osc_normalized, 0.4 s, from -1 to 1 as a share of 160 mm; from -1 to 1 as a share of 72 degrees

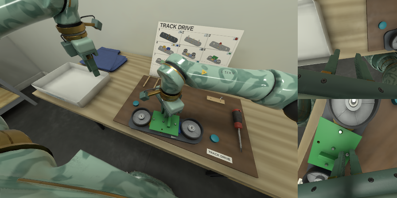R 404 44 58, 0 0 -100, 70 71 0, 12. L 408 352 191, 0 0 -100, -39 -92 0, 35. Base. Camera 176 28 425, 59 23 -78, 36 -93 0

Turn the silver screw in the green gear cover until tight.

[-0.002, -0.001, -0.001, 0.001, 0.002, 0.035, 0.78, 0.000, 0.000, 0.000, 0.000, 0.000, 0.000, 0.36, 0.000, 0.000, 0.000]
